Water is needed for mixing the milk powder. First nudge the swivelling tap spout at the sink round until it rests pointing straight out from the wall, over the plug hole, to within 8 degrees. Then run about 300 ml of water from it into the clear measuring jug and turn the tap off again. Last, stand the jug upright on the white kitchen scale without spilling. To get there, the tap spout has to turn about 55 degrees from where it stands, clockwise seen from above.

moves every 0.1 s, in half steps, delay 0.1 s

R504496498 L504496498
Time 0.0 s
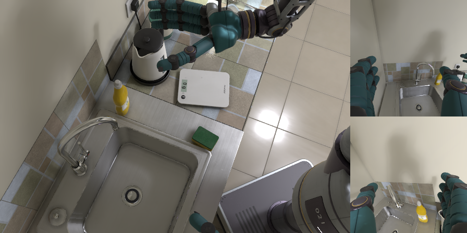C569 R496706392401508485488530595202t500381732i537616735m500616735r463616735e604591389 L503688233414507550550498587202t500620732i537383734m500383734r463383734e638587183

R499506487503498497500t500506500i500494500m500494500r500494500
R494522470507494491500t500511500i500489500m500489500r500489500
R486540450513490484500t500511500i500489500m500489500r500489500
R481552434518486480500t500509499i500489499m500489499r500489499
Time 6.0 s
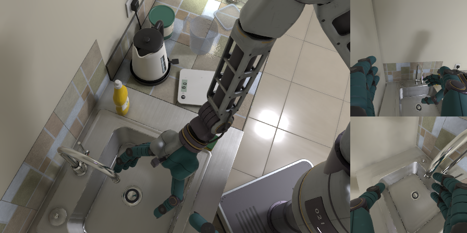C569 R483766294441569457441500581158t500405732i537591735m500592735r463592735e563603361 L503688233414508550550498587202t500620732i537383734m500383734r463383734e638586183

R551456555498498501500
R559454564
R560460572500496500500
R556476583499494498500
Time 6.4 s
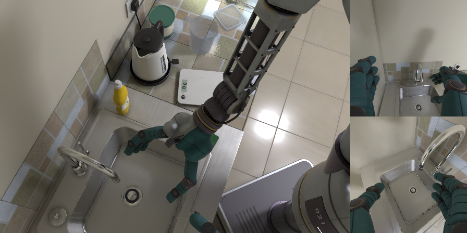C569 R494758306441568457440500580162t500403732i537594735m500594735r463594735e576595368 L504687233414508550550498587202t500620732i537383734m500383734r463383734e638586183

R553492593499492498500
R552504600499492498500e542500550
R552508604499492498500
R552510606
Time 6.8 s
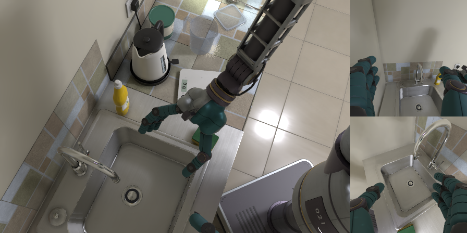C569 R504756325443568454436499577162t500403732i537594735m500594735r463594735e588591377 L503688233414508550550498587202t500620732i537383734m500383734r463383734e638587183

R552510604
R554510603501502497500
R554508603501508497500
R553508602501514497500
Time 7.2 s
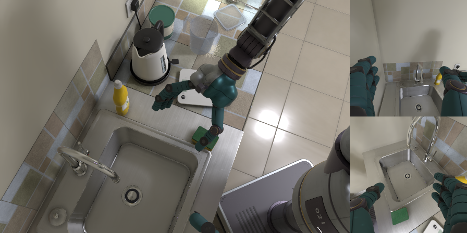C569 R515759346444568453436500577162t500403732i537594735m500594735r463594735e595591383 L503688233414508550550498587202t500620732i537383734m500383734r463383734e638587183

R553508602501516497500
R553508602501518497500
R554508603502520499500
R554510603502522499500
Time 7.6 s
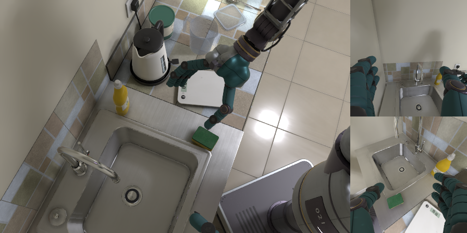C569 R525761368440569460445500584162t500403732i537594735m500594735r463594735e600592387 L503688233414508550550498587202t500620732i537383734m500383734r463383734e638587183

R553510602500524500500
R553508602499528498500
R555508601501532497500
R555508601501534497500
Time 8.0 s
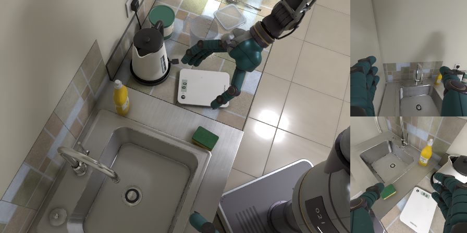C569 R536763389434569472462501592162t500403732i537594735m500594735r463594735e603593391 L503688233414508550550498587202t500620732i537383734m500383734r463383734e638587183

R553508597502536499500e518510523
R552508600502536499500
R554508599502536499500
R552506600502536499500
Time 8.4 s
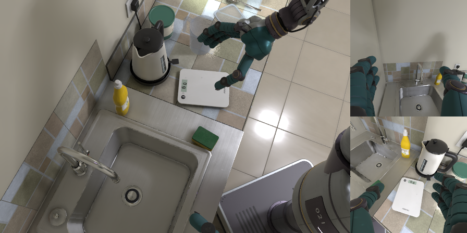C569 R546765411429570489486501599162t500403732i537594735m500594735r463594735e606595396 L504688233414508550550498587202t500620732i537383734m500383734r463383734e638587183

R552508600502536499500
R551506598502538499500
R551506598502538499500
R549508597504538498500
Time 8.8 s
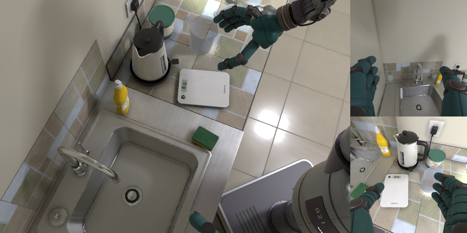C569 R557767432429570507511502599162t500403732i537594735m500594735r463594735e608598400 L503688233414508550550498587202t500620732i537383734m500383734r463383734e638587183

R543514593504536498500
R527526580502530499500
R507538564502522499500
R489548541502514499500
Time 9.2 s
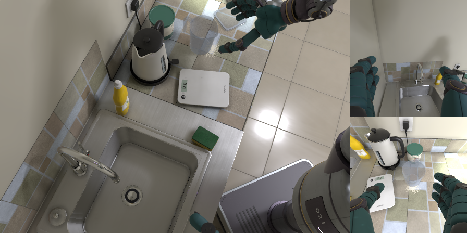C569 R564772450433570522533502594162t500403732i537594735m500594735r463594735e607602405 L504688233414508550550498587202t500620732i537383734m500383734r463383734e638587183

R478546526504508498500e474544530
R483528511
hold
hold
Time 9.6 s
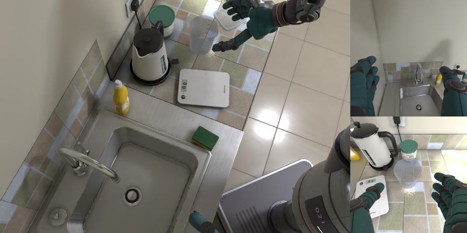C569 R560781456434571526537501593162t500403732i537594735m500594735r463594735e603610411 L503688233414508550550498587202t500620732i537383734m500383734r463383734e638587183

hold
hold
hold
hold
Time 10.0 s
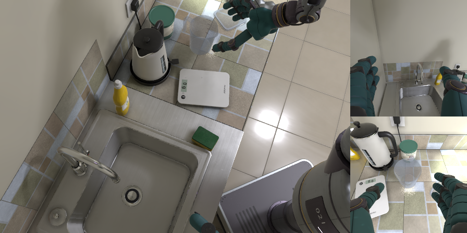C569 R561780455434571527538500593162t500403732i537594735m500594735r463594735e603610410 L504688233414508550550498587202t500620732i537383734m500383734r463383734e638587182

R499498498
hold
hold
hold
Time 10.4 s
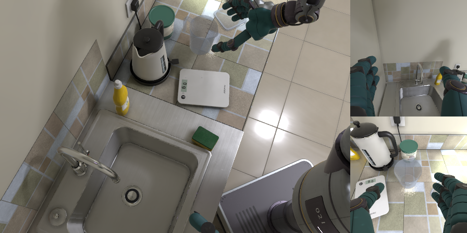C569 R560781455435571527538500593162t500403732i537594735m500594735r463594735e603610411 L503688233414508550550498587202t500620732i537383734m500383734r463383734e638587182

R488510503t500505500i500498500m500498500r500498500
R473526509t500511500i500493500m500492500r500492500
R456540514t500513500i500489500m500489500r500489500
R450546516t500509500i500489500m500489500r500489500
R448546515i500489500m500488500r500488500
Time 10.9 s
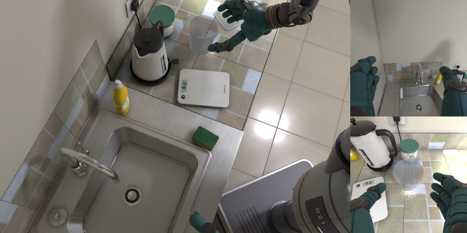C569 R555786457434571526537500593147t500412732i537588735m500587735r463588735e599615413 L504688233414508550550498587202t500620732i537383734m500383734r463383734e638587182

R452544514t500503500i500489500m500488500r500488500
R459540515t500505500i500489500m500488500r500488500
R464536513t500507500i500489500m500488500r500488500
R470528512t500509500i500488500m500488500r500488500
